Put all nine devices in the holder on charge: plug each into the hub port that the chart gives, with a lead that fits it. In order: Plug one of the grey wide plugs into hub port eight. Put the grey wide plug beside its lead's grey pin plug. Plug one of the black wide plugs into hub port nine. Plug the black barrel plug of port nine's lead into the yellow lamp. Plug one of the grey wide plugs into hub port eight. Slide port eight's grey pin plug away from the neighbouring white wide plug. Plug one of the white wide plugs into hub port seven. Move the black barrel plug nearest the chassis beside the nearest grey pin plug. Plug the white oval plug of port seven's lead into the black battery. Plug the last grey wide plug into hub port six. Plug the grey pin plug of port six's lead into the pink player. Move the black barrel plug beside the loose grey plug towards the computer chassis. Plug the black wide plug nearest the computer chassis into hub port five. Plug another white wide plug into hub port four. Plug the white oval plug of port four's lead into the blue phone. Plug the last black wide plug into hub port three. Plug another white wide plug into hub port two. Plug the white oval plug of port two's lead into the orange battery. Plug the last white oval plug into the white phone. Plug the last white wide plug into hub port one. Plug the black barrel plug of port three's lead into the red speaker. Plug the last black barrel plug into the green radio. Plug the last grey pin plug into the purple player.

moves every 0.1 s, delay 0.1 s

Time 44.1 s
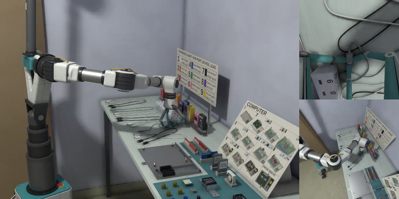C518 R534707726500600500405500531015t500487667i513508667m489506667e471614661

Re497528501
R499498500500500500500e496528502
Re496528503
Re496528505
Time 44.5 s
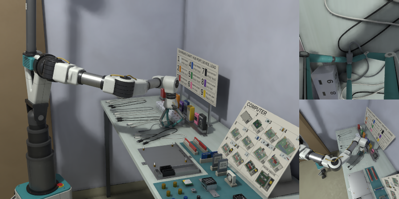C518 R534707726500600500405500531015t500487667i513508667m489506667e470623660

Re495528505
R498498499
R498497499
R497495499500506500500
